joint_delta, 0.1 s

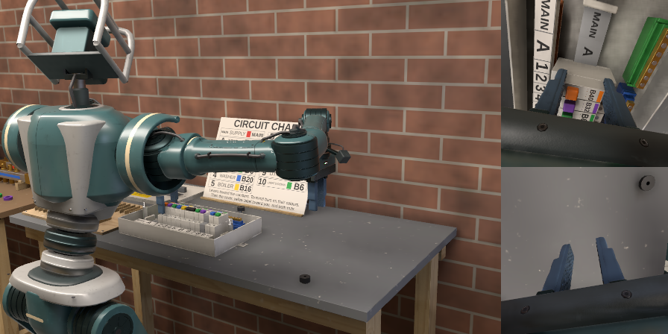R joints 117 83 -112 109 -86 94 -65, 382 -427 145, 0 0 -100, -100 0 0, 30. L joints 95 29 -103 117 -91 78 -4, 364 68 66, 0 -1 -100, 100 -1 0, 44. Torso joints 408. Base. Camera -846 -1101 569, 79 57 -23, 57 -82 -3

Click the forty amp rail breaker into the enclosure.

L501501500501501500500514 B500500500
